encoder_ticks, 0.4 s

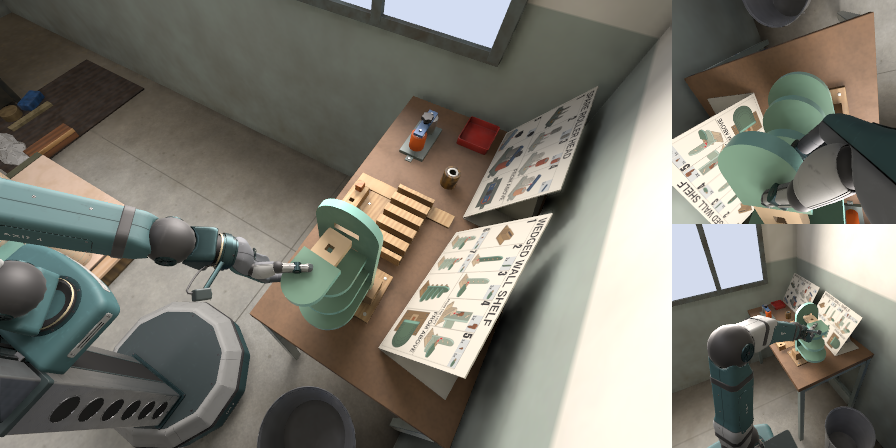R joints 55 7 118 1 -172, 390 -498 314, 51 -86 0, 10 6 -99, 12, tips 15 33 127, 21 59 128, 3 61 128. Torso joints 548. Base. Camera 226 -678 900, 41 27 -87, 52 -85 -2
2668,2129,3393,2060,96,12,15,33,127,21,59,128,3,61,128,548,0,0,2048

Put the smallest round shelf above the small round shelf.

2665,2142,3377,2064,95,0,16,61,117,20,45,123,4,48,123,548,0,0,2048
